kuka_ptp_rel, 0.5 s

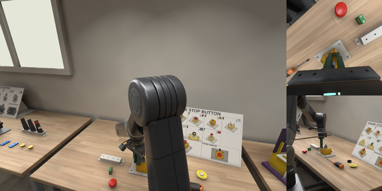R joints -51 30 94 0 56 68, 391 302 69, 0 0 -100, 30 95 0, 14. Torso joints 416. Base. Camera -85 41 639, 85 40 -34, 43 -90 0

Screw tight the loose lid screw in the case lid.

PTP_REL {A1 -0.07, A2 0.07, A3 -0.10, A4 -0.08, A5 0.26, A6 -63.95}
